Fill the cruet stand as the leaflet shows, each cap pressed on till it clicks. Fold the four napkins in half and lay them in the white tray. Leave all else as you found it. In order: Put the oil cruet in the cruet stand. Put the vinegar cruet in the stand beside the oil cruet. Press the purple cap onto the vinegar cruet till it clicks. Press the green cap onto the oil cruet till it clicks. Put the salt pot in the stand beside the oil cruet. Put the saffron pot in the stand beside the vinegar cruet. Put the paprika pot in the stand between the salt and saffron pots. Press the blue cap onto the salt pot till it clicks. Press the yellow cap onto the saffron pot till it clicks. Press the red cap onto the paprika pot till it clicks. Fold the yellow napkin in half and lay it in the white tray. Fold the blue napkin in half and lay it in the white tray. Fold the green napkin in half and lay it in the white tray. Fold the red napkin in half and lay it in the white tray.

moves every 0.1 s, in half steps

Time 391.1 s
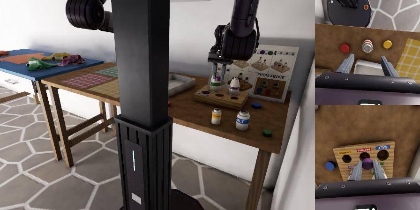C524 R576574497500600501416499555027e560520409 L485572497500600500416500555070e445498421

R578484525
R578486527
R574486527
R558492525
R541500521
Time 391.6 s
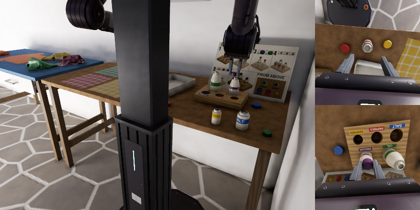C524 R596571504499600500416499555027e566518420 L485572497500600500416500555070e445498421

R524504514
R512504508
hold
R498500499
hold
hold
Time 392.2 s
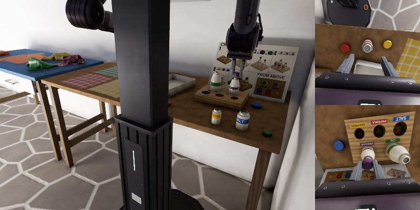C524 R600572507500600501416500555027e569517423 L485572497500600500416500555070e444498421

R497504501
R496508502
R499508502
R500508500
R499506497
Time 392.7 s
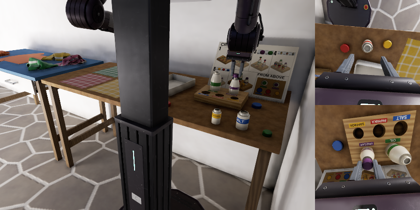C524 R599574507500600501416500555027e569516423 L485572497500600500416500555070e445498421

hold
hold
hold
R498502499
R500506500
R501508498
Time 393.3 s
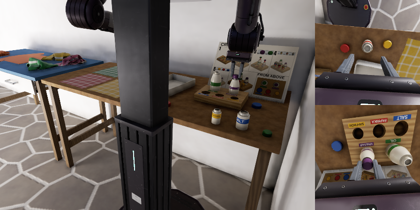C524 R599575507500600501416500555027e570516423 L485572497500600500416500555070e445498421

R499508497
R499508497
R499506497
R499506497
hold
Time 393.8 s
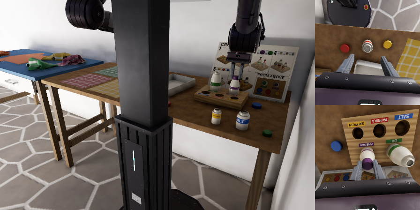C524 R599576507500600501416500555027e570516423 L485572497500600500416500555070e444498421

hold
R499508497
R499512497
R499514497
R499514497
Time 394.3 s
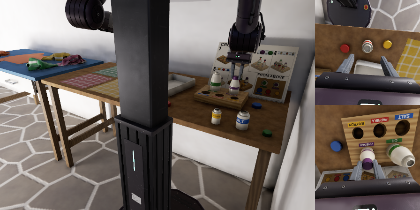C524 R599577507500600501417500555027e570516423 L485572497500600500416500555070e445498421

hold
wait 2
R499508497
R498502496
R498498499
R498494499
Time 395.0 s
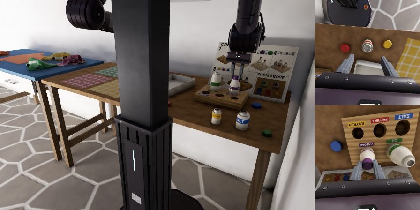C524 R600577508500600501417500555027e570516423 L485572497500600500416500555070e445498421

R498490496
R498490496
hold
R498496499
hold
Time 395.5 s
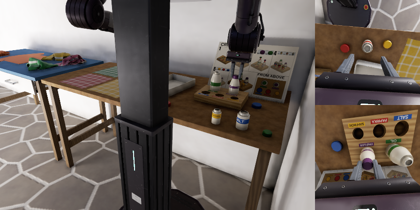C524 R599575507500600501416500555027e570517423 L485572497500600500416500555070e445498421

hold
hold
R501502498
R501506498
R499506497
R499504497
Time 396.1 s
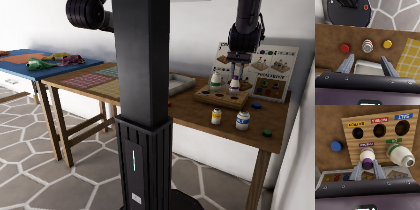C524 R599577508500600501416500555027e570516423 L485572497500600500416500555070e445498421

hold
hold
R499502497500500500527
hold
hold
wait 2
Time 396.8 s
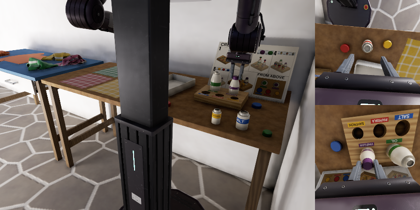C524 R599577507500600501416500555031e570516423 L485572497500600500416500555070e445498421

hold
hold
hold
hold
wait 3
R496480492498498499500
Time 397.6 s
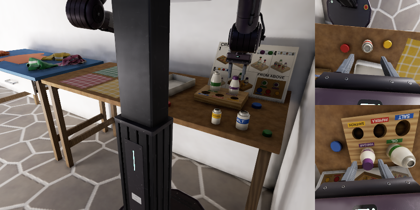C524 R599577507500600500416500555054e570516423 L485572497500600500416500555070e445498421

R492466480
R494472452
R498486426
R500498412
R502506409
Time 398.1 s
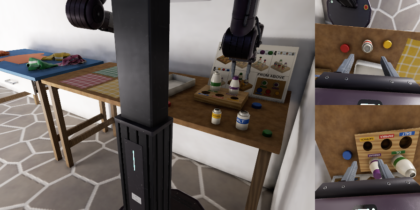C524 R598572490500600500416500554054e562519411 L485572497500600500416500555070e445498421

R504510410
R504512413
R507514412e463498452
R509514414e462494457
R509516414
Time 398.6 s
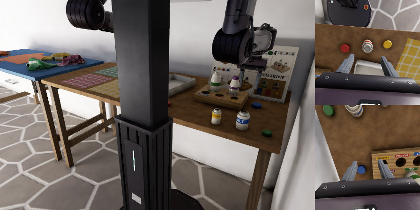C524 R600576466500600500416500554054e552519395 L485572497500600500416500555070e445498421

R510516412
R510516412
R510516412
R510516415
R510516415
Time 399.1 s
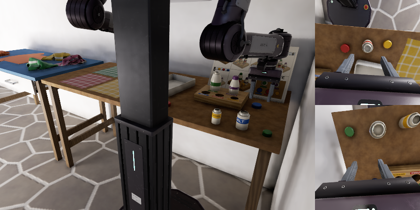C524 R604580442500600500416500554054e542515384 L485572497500600500416500555070e445498421

R509516414
R509520416
R505538426
R502554438
R500550454
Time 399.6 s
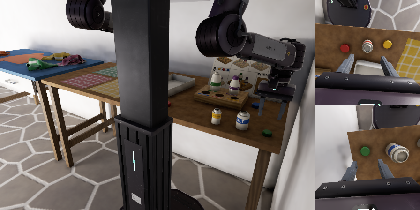C524 R605591422500600500416500554054e538511375 L485572497500600500416500555070e445498421

R499538473
R498520489
R498506496
hold
hold
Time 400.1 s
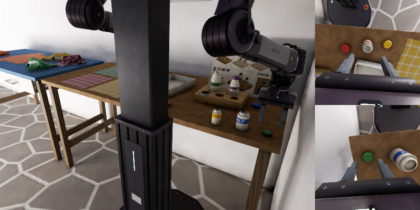C524 R605595419500600500416500554054e540510370 L485572497500600500416500555070e445498421

hold
hold
R499500502
R498500503
hold
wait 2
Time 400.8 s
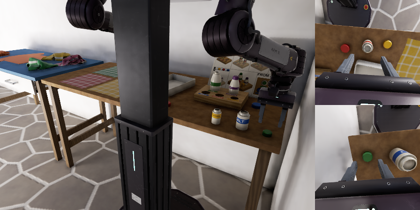C524 R605595420500600500416500554054e540510370 L485572497500600500416500555070e445498421

R498508499
R498520496
R496530495
R496534495
R498530496
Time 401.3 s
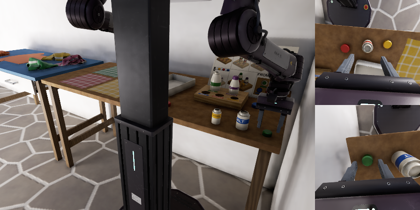C524 R604601419500600500416500554054e543509368 L485572497500600500416500555070e445498421

R498522499
R500514500500500500500
R500508500
R499504502
hold
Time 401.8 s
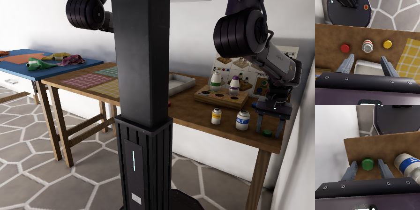C524 R604605419500600500416500554054e546510367 L485572497500600500416500555070e445498421

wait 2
R498498499500500500460
R498500499500500500460
R500500500500500500460
hold
R500498500500500500460
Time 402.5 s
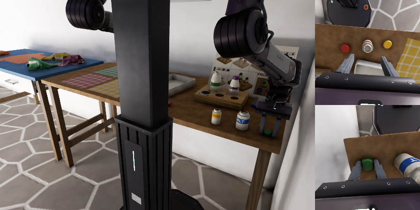C524 R604605419500600500416500554032e546510367 L485572497500600500416500555070e445498421

R498500499500500500468
hold
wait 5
Re514498490
Re534494475
R500500500e549490468
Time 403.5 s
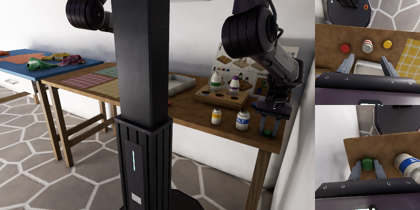C524 R604605419500600500416500554032e549509365 L485572497500600500416500555070e445498421

Re555486470
Re559484470
Re563482473
Re563482476
Re567478481
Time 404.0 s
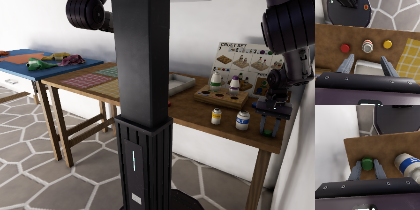C524 R604605419500600500416500554032e566504357 L485572497500600500416500555070e445498421

Re569476484
Re568474489
R499500502e568474493
Re569472499
R502500501502502501500
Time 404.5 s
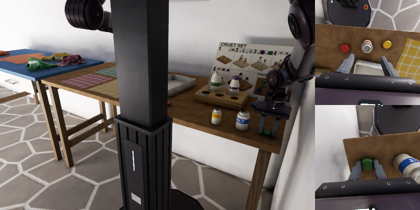C524 R604605419500600500416500554032e578500354 L485572497500600500416500555070e445498421

hold
R497500501500500500500
hold
hold
hold
R499498502e472512505
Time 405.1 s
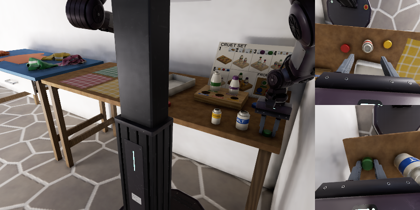C524 R604605419500600500416500555032e578500354 L485572497500600500416500555070e445498421

Re447520510
Re440520512
Re444520515
Re444518517
Re454514517
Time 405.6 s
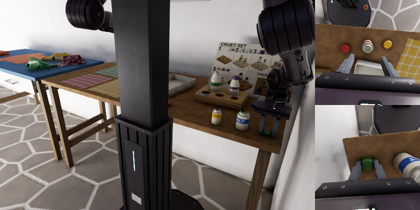C524 R604605419499600500416499555032e562505358 L485572497500600500416500555070e445498421

R498500499
hold
hold
R503484507
R505470518
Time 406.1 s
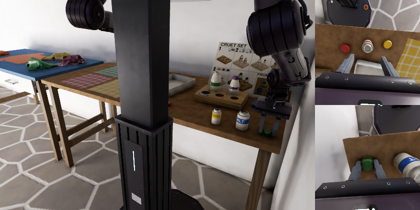C524 R605604419500600500416500555032e559506359 L485572497500600500416500555070e445498421

R509470540
R511476558
R512482571
R507488575
R498488574500504500500
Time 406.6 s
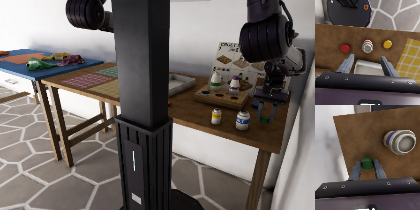C524 R607598433500600500416500555032e561513371 L485572497500600500416500555070e445498421

R487486571501508498500
R476482566501512498500
R466480564500514500500
R461480563500516500500
R462482559500516500500
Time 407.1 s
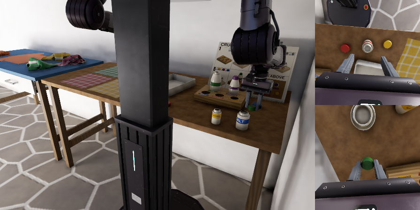C524 R600593454500600500423500564032e560517381 L485572497500600500416500555070e445498421

R470486547500512500500
R479488534501510498500
R487494515
hold
hold
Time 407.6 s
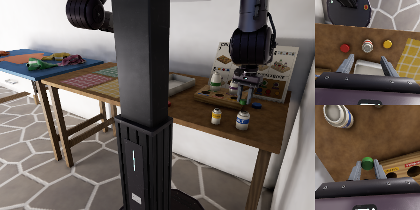C524 R596591462501600500428500570032e560518384 L485572497500600500416500555070e445498421

hold
hold
hold
hold
R499500497
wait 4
R498498499e514500505
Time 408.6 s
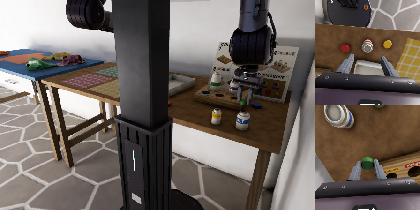C524 R595591462500600500428500570032e560518384 L485572497500600500416500555070e445498421

Re528500505
Re534500507
Re534500507
Re537498506
Re541496507
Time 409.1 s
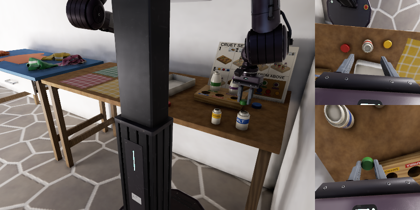C524 R596591462501600500428500570032e570517385 L485572497500600500416500555070e445498421

Re547492506
Re551490504
Re555486504
Re558482504
Re560480505
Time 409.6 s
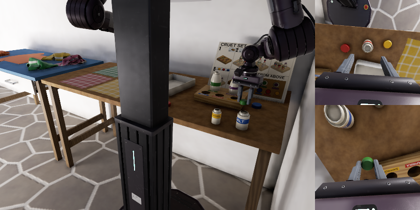C524 R596591462501600500428500570032e585514385 L485572497500600500416500555070e445498421

Re560478508
Re559474509
R497498501e558470511
Re556470514
Re555468516
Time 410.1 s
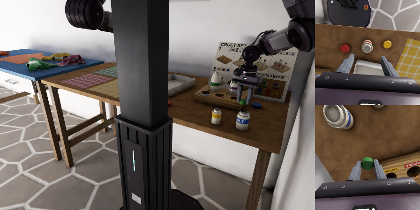C524 R595591462501600500428500570032e598508387 L485572497500600500416500555070e444498421

R497500501
hold
hold
hold
hold
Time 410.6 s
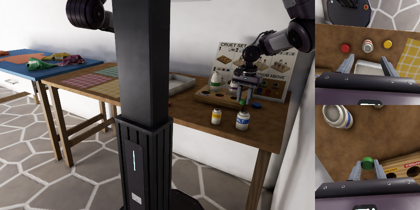C524 R595591463500600500428500570032e598508387 L485572497500600500416500555070e444498421

hold
Re479510495
Re459520493
R497498498e454522493
Re457518495
